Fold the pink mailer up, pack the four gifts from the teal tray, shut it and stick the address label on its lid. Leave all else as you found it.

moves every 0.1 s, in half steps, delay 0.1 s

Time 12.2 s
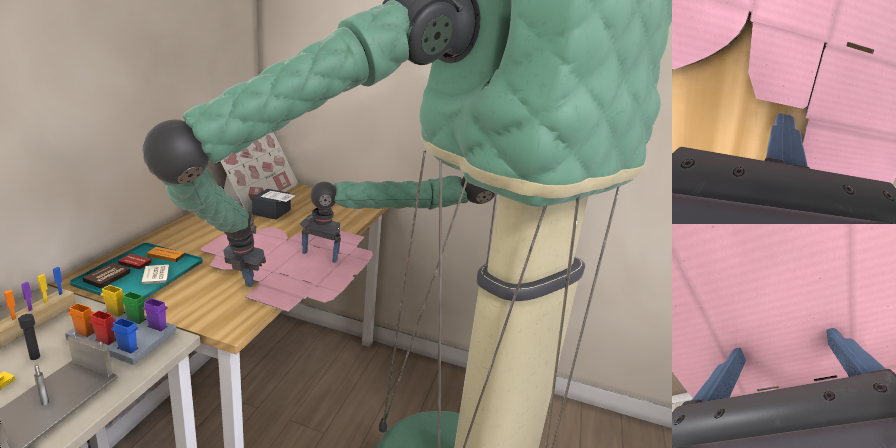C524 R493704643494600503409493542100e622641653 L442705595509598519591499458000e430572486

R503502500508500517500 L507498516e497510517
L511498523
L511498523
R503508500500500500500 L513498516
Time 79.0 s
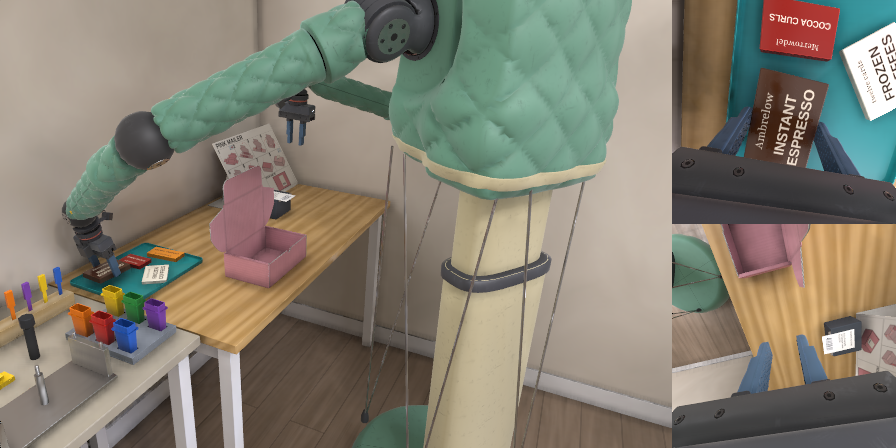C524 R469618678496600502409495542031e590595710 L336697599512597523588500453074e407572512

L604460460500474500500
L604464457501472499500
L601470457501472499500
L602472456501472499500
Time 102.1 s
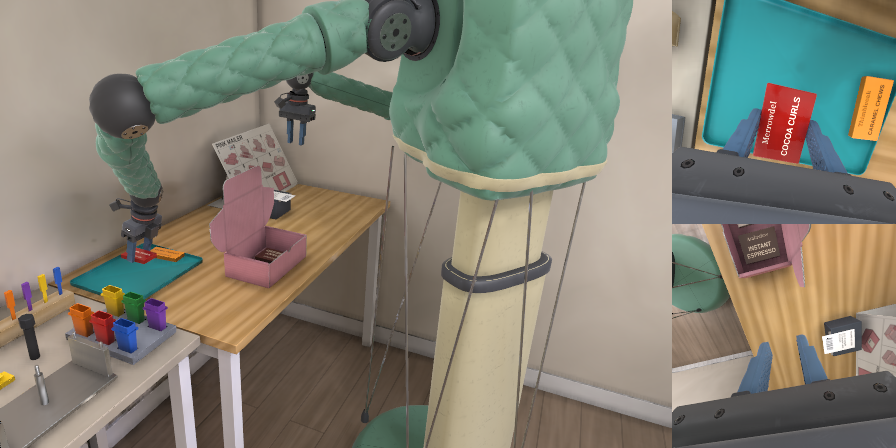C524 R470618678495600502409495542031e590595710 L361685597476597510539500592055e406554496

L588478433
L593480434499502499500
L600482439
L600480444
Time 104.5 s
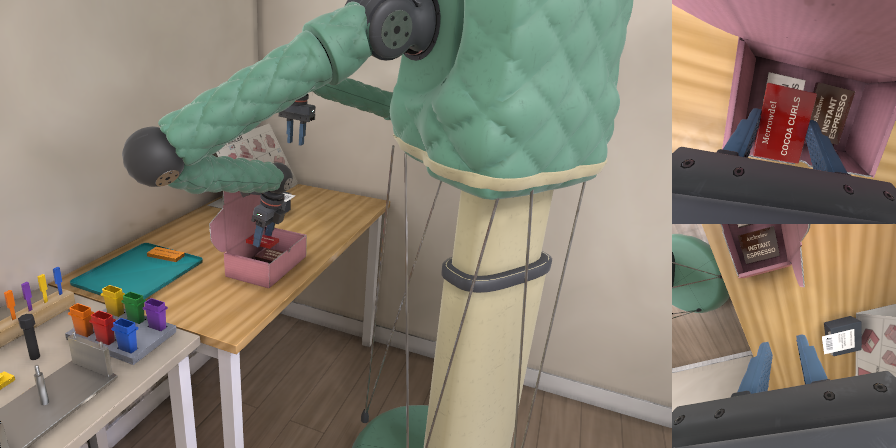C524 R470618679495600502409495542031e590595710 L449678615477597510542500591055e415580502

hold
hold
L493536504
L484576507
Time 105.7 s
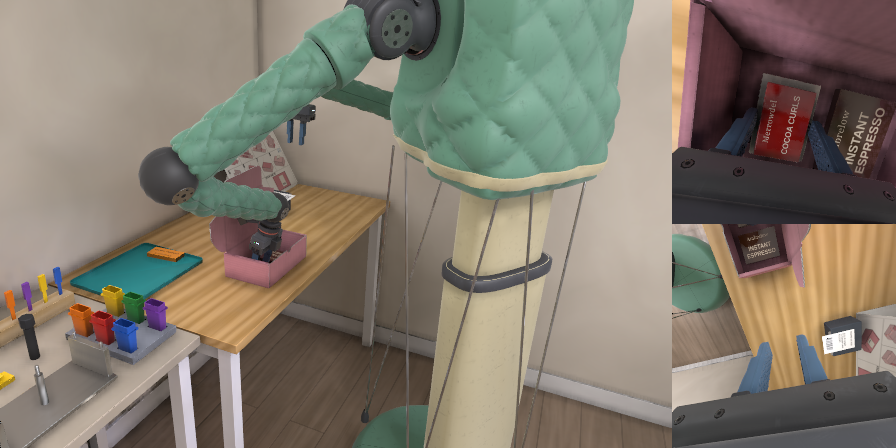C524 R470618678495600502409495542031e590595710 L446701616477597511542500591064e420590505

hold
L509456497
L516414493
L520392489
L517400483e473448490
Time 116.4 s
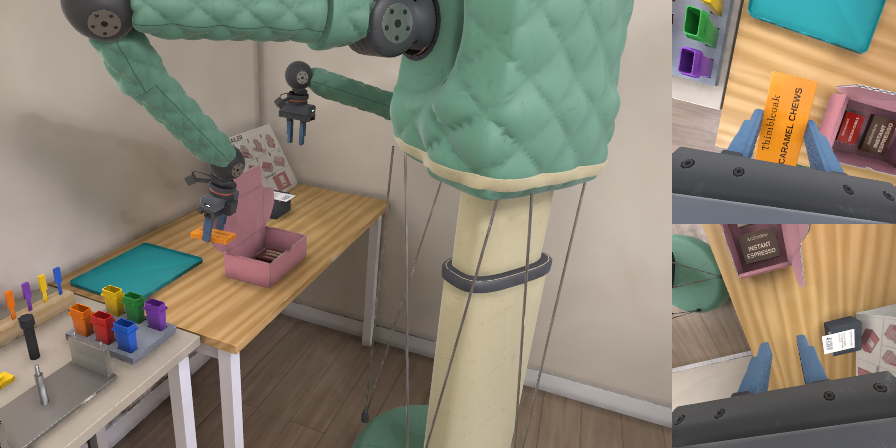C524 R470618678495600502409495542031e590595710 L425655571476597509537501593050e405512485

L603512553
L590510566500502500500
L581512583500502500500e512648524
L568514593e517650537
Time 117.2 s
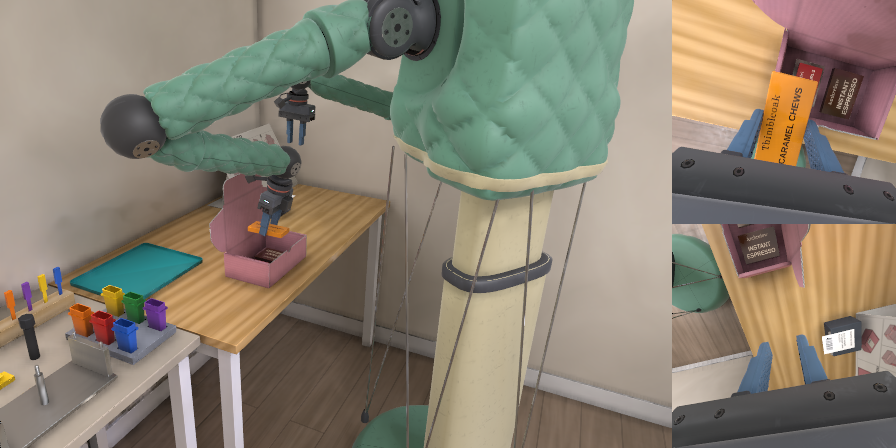C524 R470618678495600502409495542031e590595710 L455662599476597510539500592050e411566494

L515536606501502501500
L507544605
L500552598501502501500e526578578
L498554586
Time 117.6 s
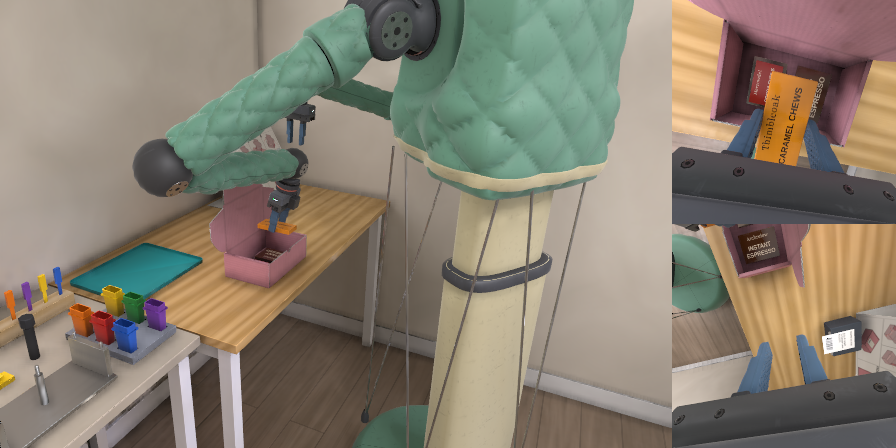C524 R470618678495600502409495542031e590595710 L459670624476597510541501591050e418589509

L498534552500502500500
L501510518
L501496499
L503496497503500500500
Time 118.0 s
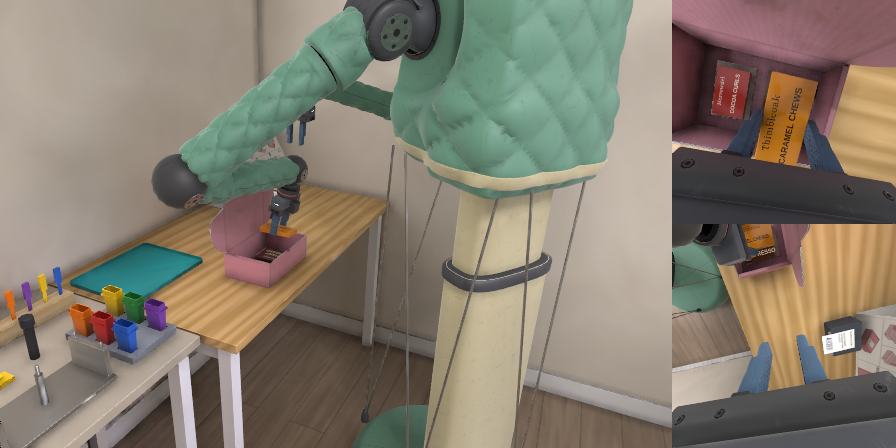C524 R470618679496600502409495542031e590595710 L458678636477597510542501591050e421598518

hold
hold
L494536503
L487574507
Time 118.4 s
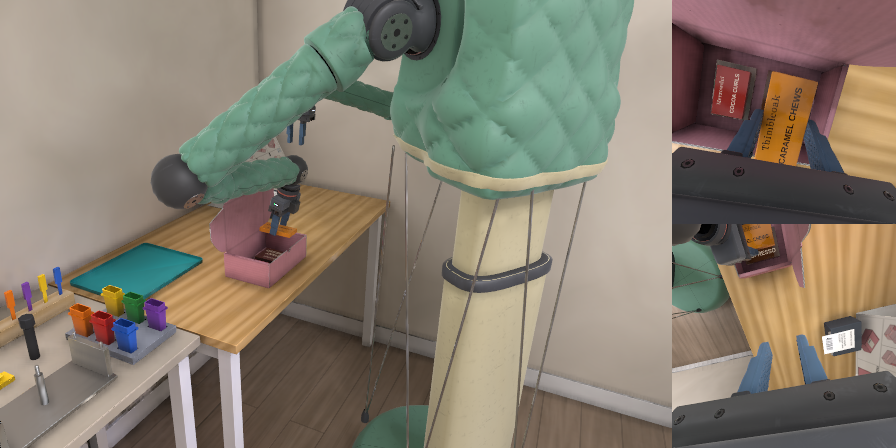C524 R470618678495600502409495542031e590595710 L458678636477597511542500591050e421598518

L489586506
L491570503e515524516
L499554499
L501538499500500500508
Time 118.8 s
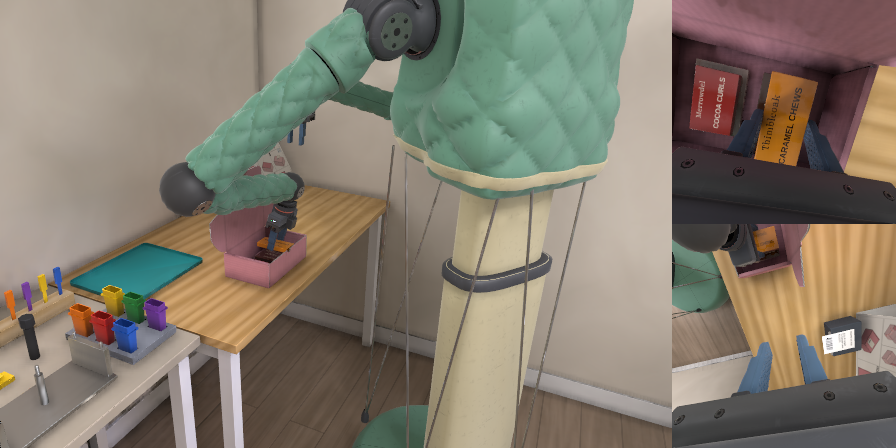C524 R470618679496600502409495542031e590595710 L456692637477597511542500591050e425603519

L503516500
hold
hold
hold
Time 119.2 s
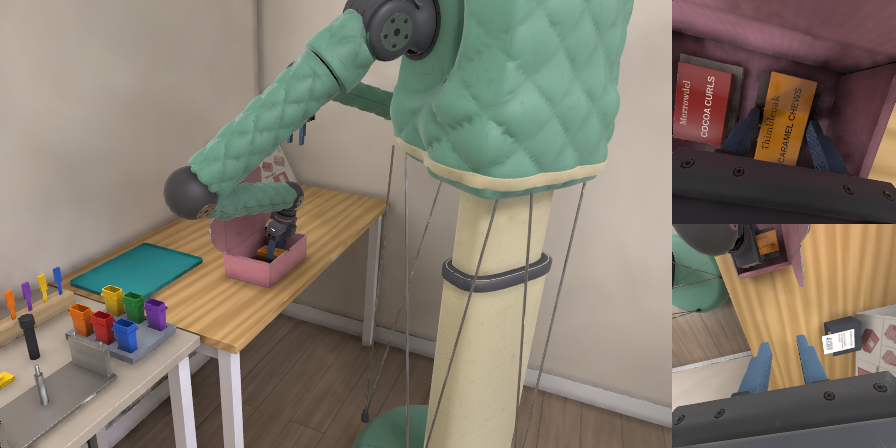C524 R470618678495600502409495542031e590595710 L456699637477597511542500591058e426605520

L501498499
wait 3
L510458496
L517420492
L520402492e475470497
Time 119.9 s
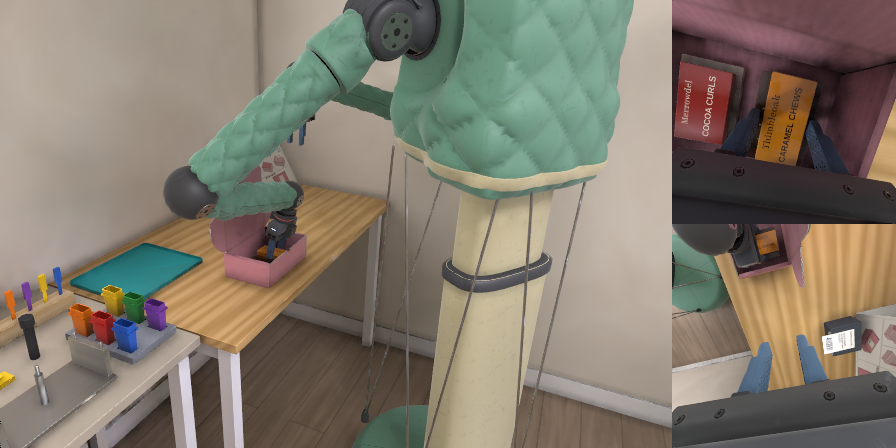C524 R470618678495600502409495542031e590595710 L456697637477597510542500591058e426604520

L519408487500504500497e475468497
L503434472501514501497e471454478
R497498494 L485464453503528503500
R473502464e459464509 L474478442506536503500
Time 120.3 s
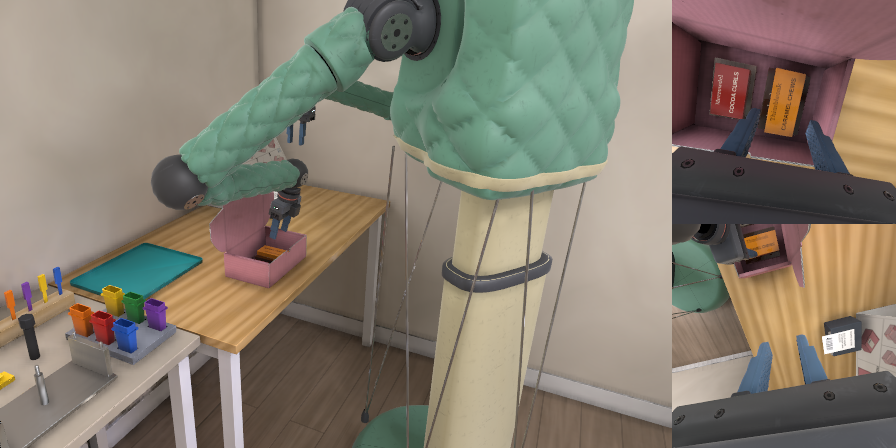C524 R470618678495600502409495542031e590595710 L459680634477597512545500589055e420596516

R448506430499500499500e426436513 L469476440504536501496
R433508414500500497500e407446493 L465470439506536500500
R432512413499500496500e407484462 L464466443506536500500
R433512414497500497500e410504445 L462460444506536503500
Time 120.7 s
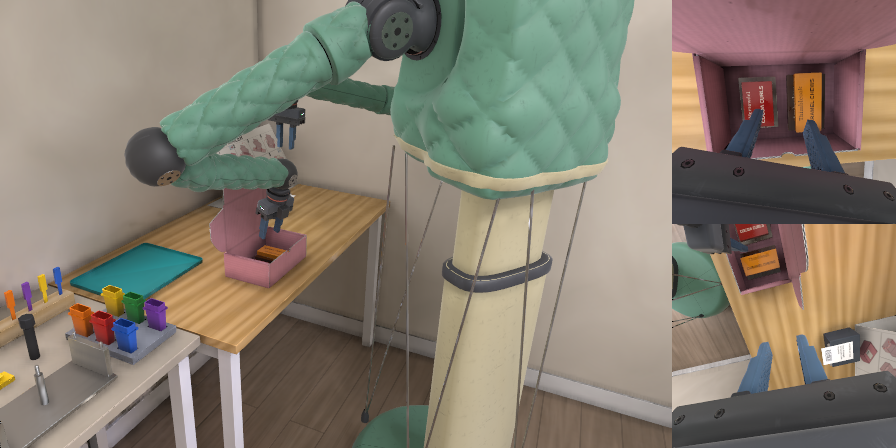C524 R462619669496600502409496542031e578587711 L453676623479596520564498577051e413578504

R436510415 L462456447506536503495
R437510416499500499500 L461456449504536501500
R436510415 L458456449504536501500
R433510414499500499500 L455454451504536501500
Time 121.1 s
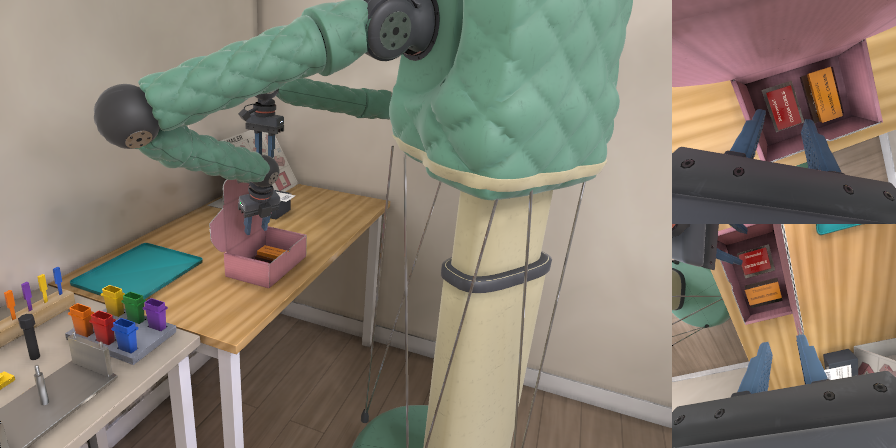C524 R446623650499600501409499542031e561588700 L444667611485594529583496555046e407555494

R437514419499500499496 L454454453506536500495
R460528447 L455454457506536500500
R486546480500500500493 L455456460506536503500
R504556501 L459458467506536503500
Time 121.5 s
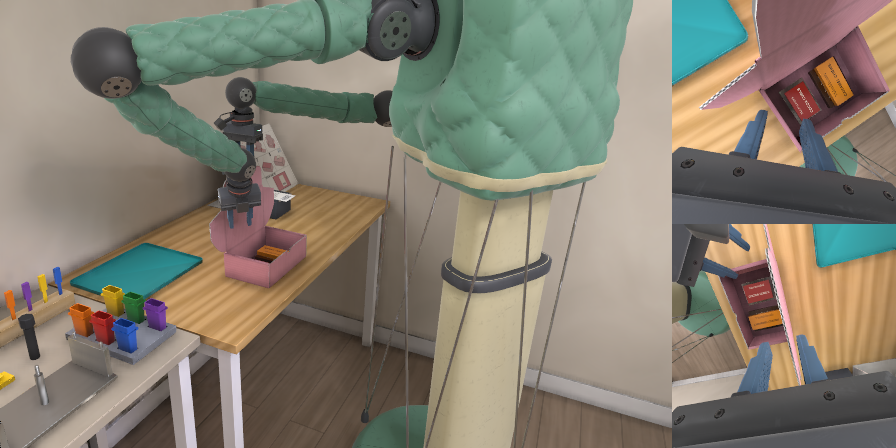C524 R433627634501600500409501542028e547588687 L434658601493593535595495531041e405531487

R508552503499500501476 L462462470504536501495
R507532501 L462466473504536501500
R504510499501500504500 L461470474504536501500
R507510499507500513500 L463478480506536500500
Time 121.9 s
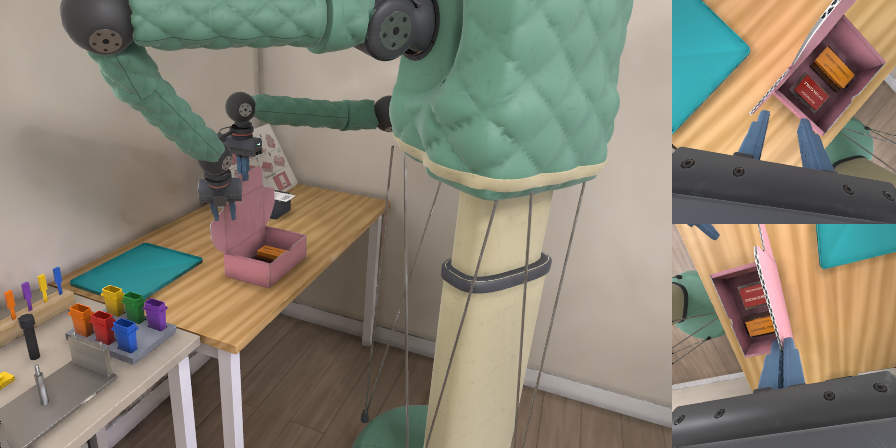C524 R434636634501600499409501542002e549591686 L425651595501592539600496506036e406513484

R509512497514500526500 L466484486507536501495
R513512496515500533500 L472490491506538503500
R516514496517500534500 L479496498506536503500
R513514496517500534500 L483502505504536501500
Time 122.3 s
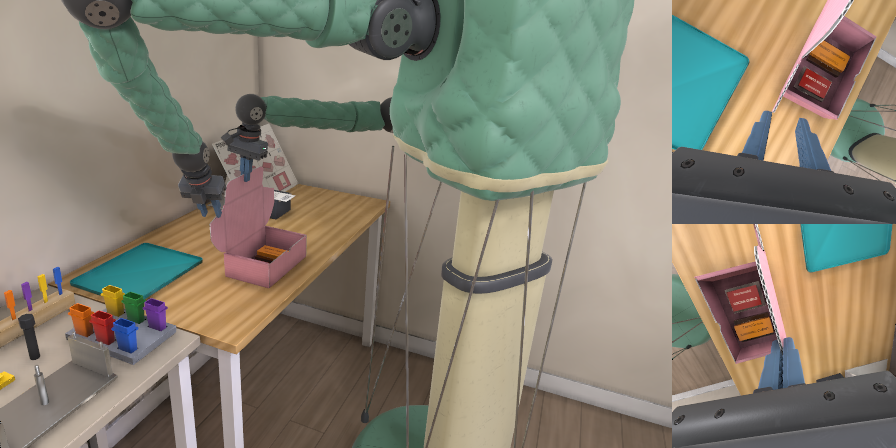C524 R435636634485599507410484541002e555593689 L417648592511590542598497480031e406504484

R513514496517500534500 L487508510504534501500
R513516496517500534500 L496508507504522501500
R513516496517502534500 L501502504501510501497
R511516497515502533500
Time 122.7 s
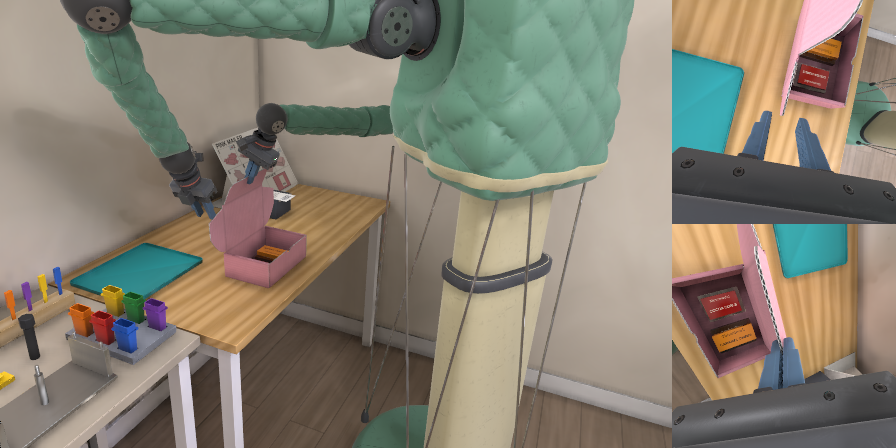C524 R437637633461590518418457537002e563597693 L414649593519589541591499459031e406507485

R511516497515500533500
R511516497514500531500
R509516497514500531500
R509516497514500531500e524520496
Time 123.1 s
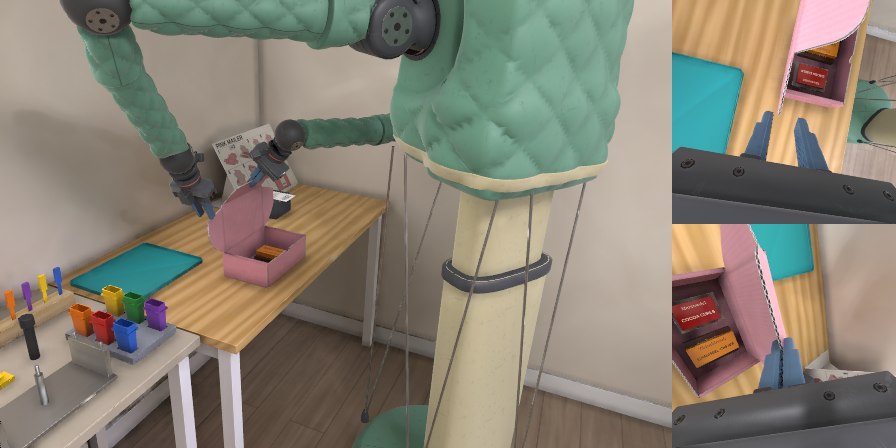C524 R439639632440575528432434532002e571602695 L414649593519589541591499458028e406507485

R509516497514500531500e524522493
R507516499514498531500
R506514497512498527528
R506506497503500509500
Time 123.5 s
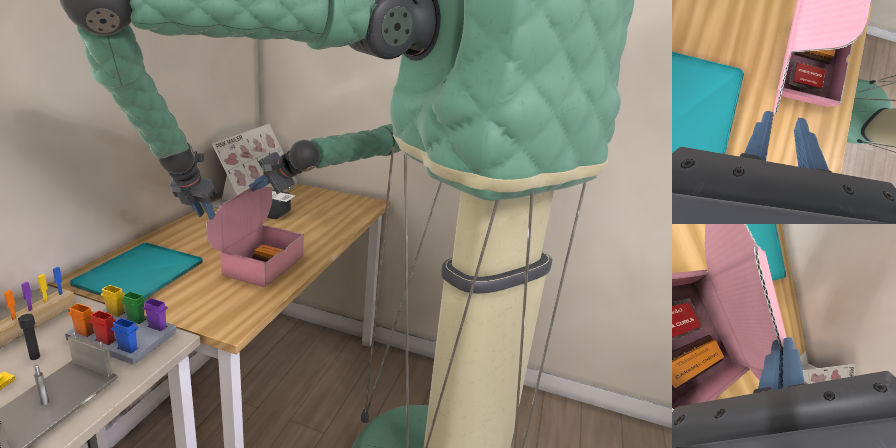C524 R440641632424555535450416523002e578607694 L414649593519589541591499458028e406507485

R509496494494500489535
R520474492489500474500
R536456485488498470500
R543434481485498467500
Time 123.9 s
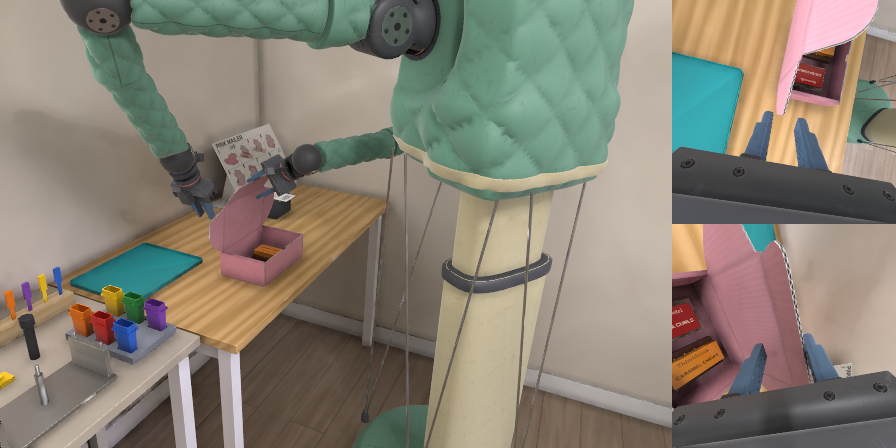C524 R442641631426557534448418524046e578607694 L414649593519589541591499458028e406507485

R544428488483500466497e472462520
R544446524479498470500
R545476563475496477495
R543498590472494480500
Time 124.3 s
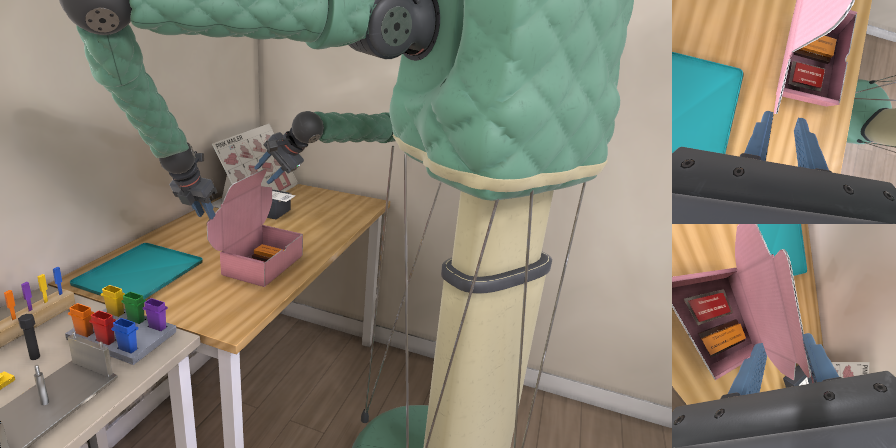C524 R450629630440576526431435532043e577600699 L414649593520589541591499458028e406507485

R539504594472494483497
R529512595472492483500
R522518591470492481500
R515522586470492481500
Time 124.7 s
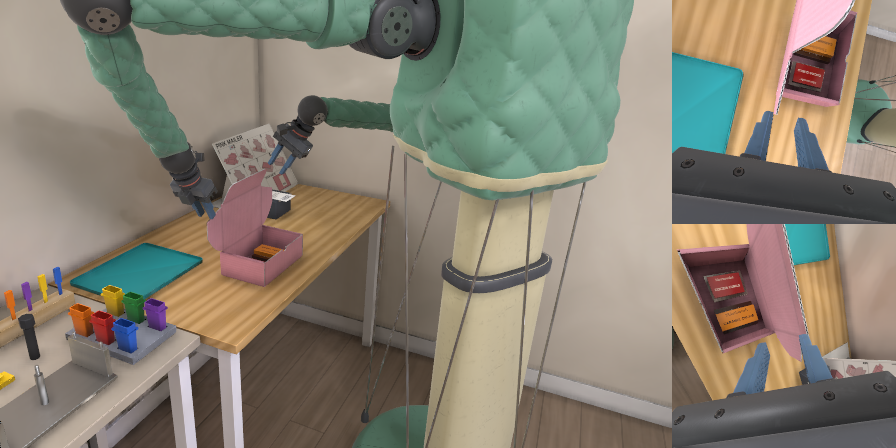C524 R457631649450586507422452540038e592596710 L414649593519589541591499458028e406507485

R509526578470494481495
R504532575470494481500
R498534564472494483500
R491538554472492483500
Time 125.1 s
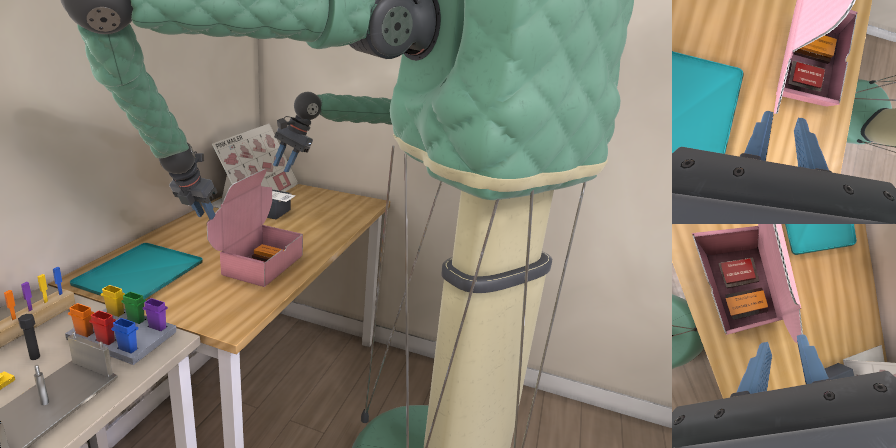C524 R458637666463592486415472544033e598592715 L414649593519589541591499458028e406507485

R484538541472492483496
R477540525473494481500
R476540512475494483500
R486522503483496489500
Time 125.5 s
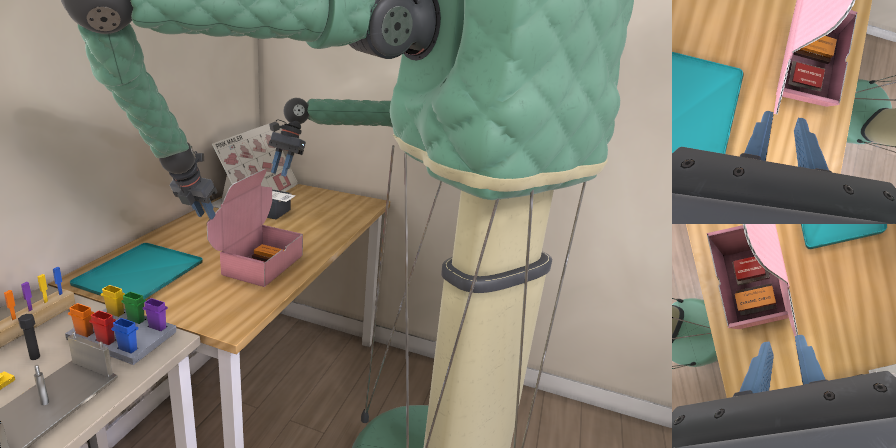C524 R455645675476591465410493543029e593593713 L414649593519589541591499458028e406507485

R496508501
hold
hold
hold
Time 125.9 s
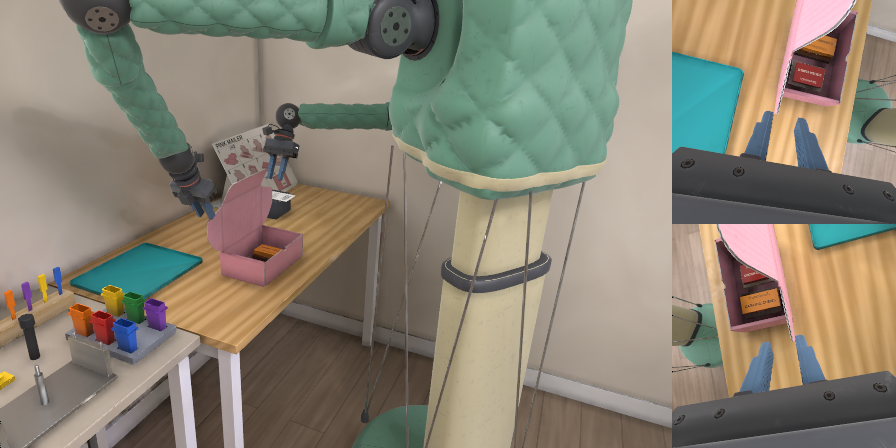C524 R452649676482589458409501542029e589594711 L414649593520589541591499458028e406507485

hold
hold
hold
L504498499
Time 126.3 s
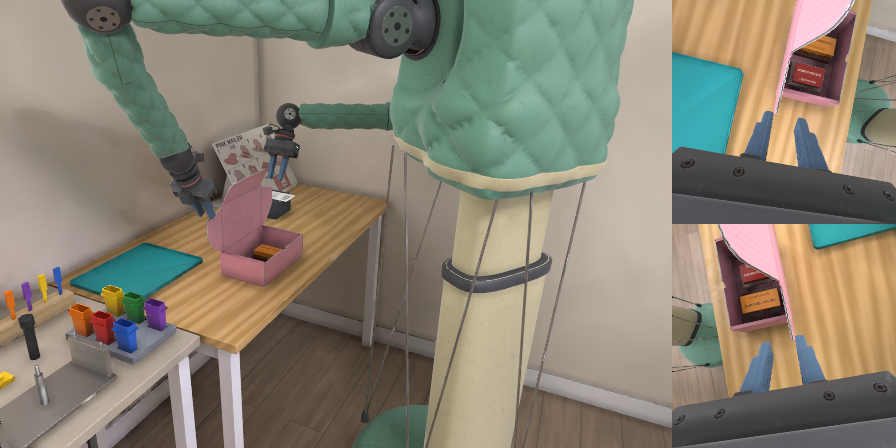C524 R453649676482589458409501542029e589594711 L414649593519589541591499458028e406507485

hold
hold
hold
R493516496503500506500 L500512514503500506500
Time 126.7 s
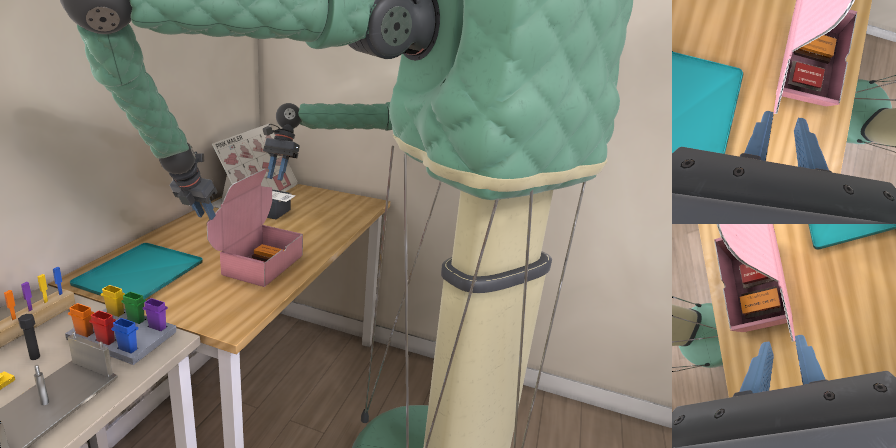C524 R452649676482589458409501542029e589594711 L414649593519589541591499458028e406507485

R483536491504502510500 L500532528506502509500
R479562479 L505558537
R479566473 L512568535
R488548476 L512548524
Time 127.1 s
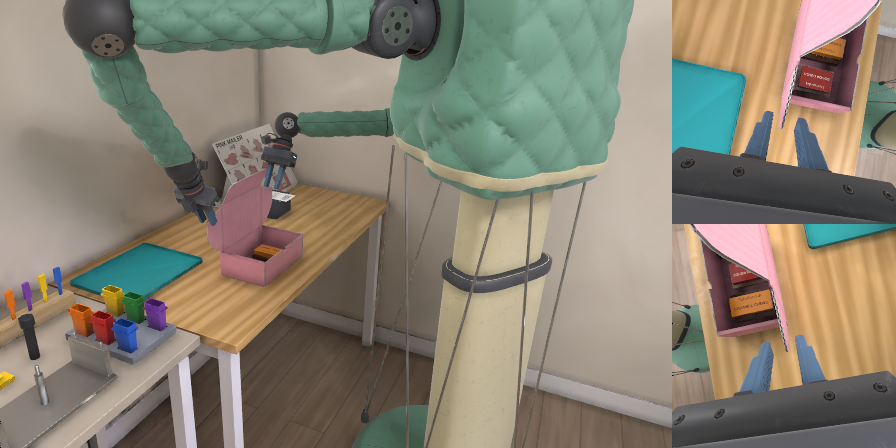C524 R449658673478589460410496542029e588597708 L414658599517589542590503457028e405517485

R497514491 L506514509
hold
R507496499501500501472 L507494499500500503472
R506496500
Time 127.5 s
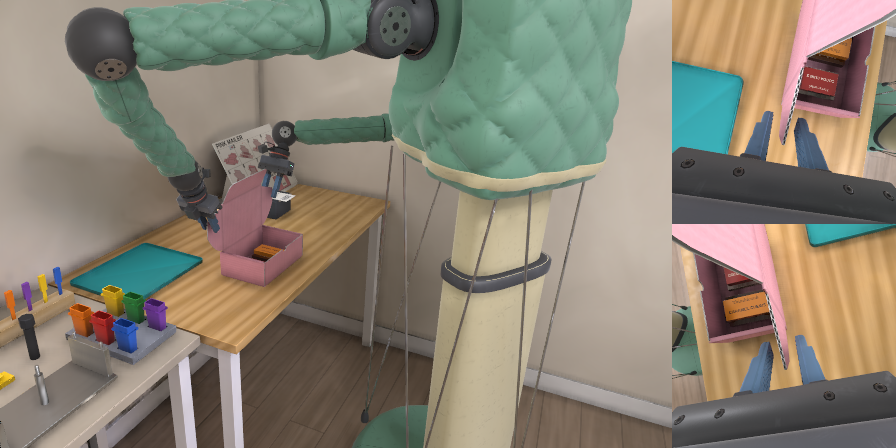C524 R447663671478589460410496543029e586600704 L415663601517589543590503457028e405526486

R503496500500500500500
hold
R501498499500502500500 L501498499500496500500
R507498496500516500500 L507500496500484500500
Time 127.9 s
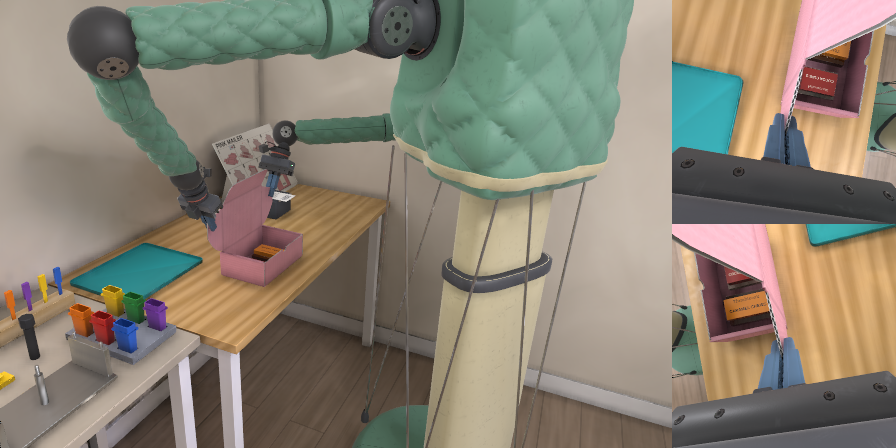C524 R448662671478589460410496543002e586600704 L415662601516589542590504457002e405526486

R514498492499530501500e518512499 L514500494500470500500
R517498489499538501500 L518500493501462501500
R516498490499538501500 L520500495500462500500
R514498489497538500500 L521500496501462499500
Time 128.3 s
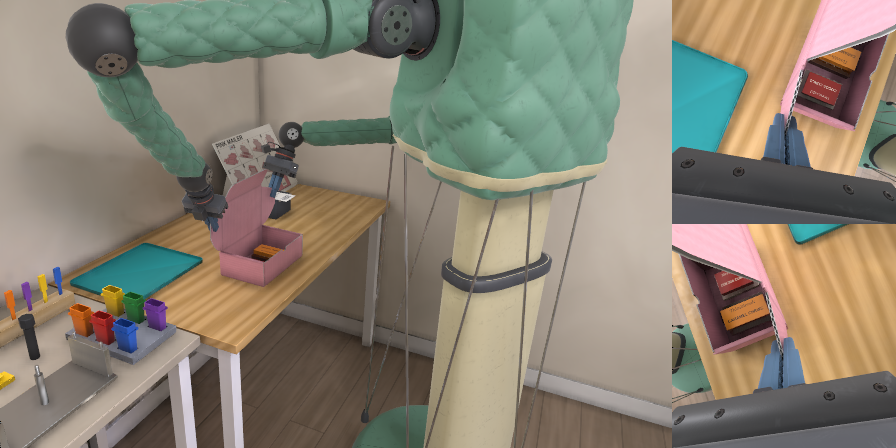C524 R450662670469589466420496560002e591602705 L417662600507589546597504477002e405524485

R513498487497538500500 L521500496501462499500
R511498486499538501500 L521500496500462500500
R513498487499536499500 L521500499500462500500
R513498485499538499500 L521500499501462499500
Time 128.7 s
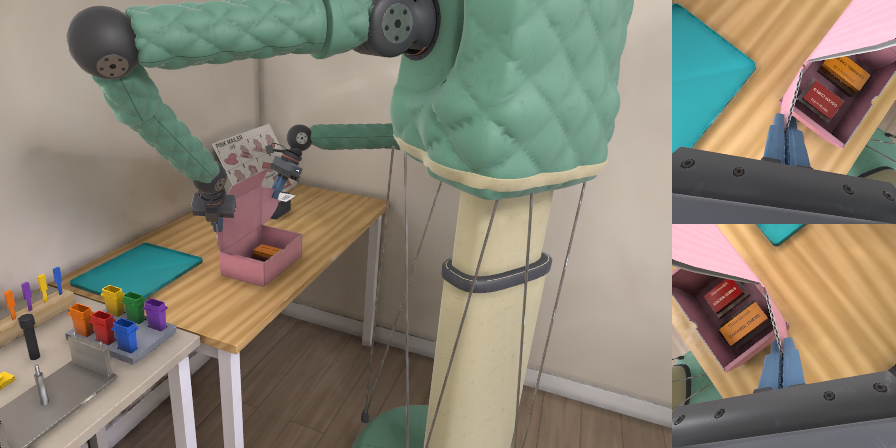C524 R452663668461588473437496577002e598607703 L420662600496588547600504501002e405525485

R510498485499538499500 L520500500500464497500
R510500485497538500500 L520500503500462500500
R509500486497538500500 L520500503500462500500
R509498483500536500500 L520500503501464499500
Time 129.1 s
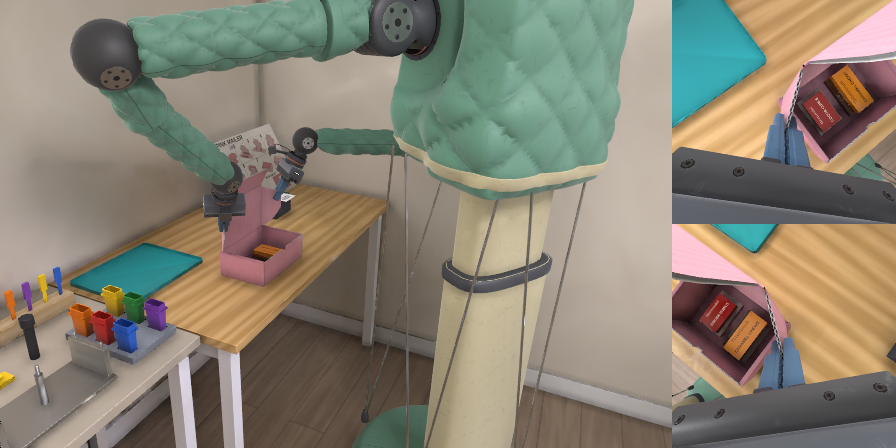C524 R454663665455588484460497592002e603613698 L423662601484588545596503528002e406530485

R506498483499536499500 L518500504501464499500
R506498483499538499500 L518498507501462499500
R504500482497538500500 L517500509501462499500
R503498483497538500500 L517500509501462499500
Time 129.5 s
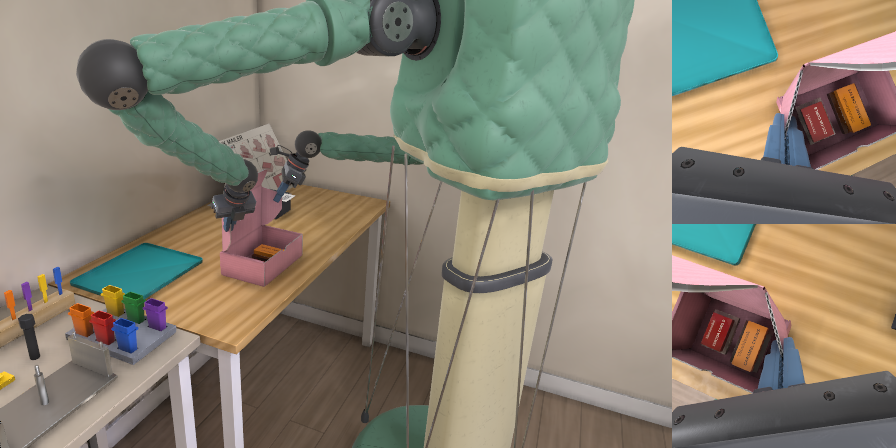C524 R454663662452587496486497599002e605620691 L426663602473588540585502553002e407539485

R503498483497536500500 L517500509500464500500
R500498483499536499500 L515500510501464499500e510558513
R500498483499538499500 L514500511501464499500
R500500483497538500500 L513500513501462499500
